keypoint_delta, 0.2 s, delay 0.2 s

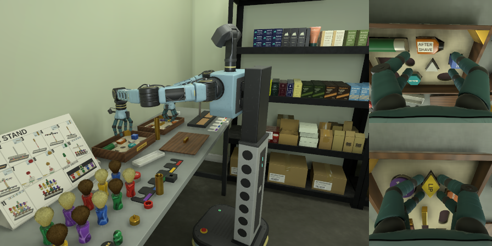R -115 520 1739, 0 100 0, 92 0 -39, 23, tips 19 -19 131, 19 20 131, -19 20 131, -19 -20 131. L -359 464 1325, 0 100 0, 38 0 92, 73, tips 19 45 131, 19 -45 131, -19 -45 131, -19 45 131. Base. Camera 553, 0 30 95, 100 1 0

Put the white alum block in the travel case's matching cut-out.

R500436500495500502504500499t500499500i500500500m500500500r500500500 L500500500498500496502500504t500500500i500500500m500500500r500500500 B500500500
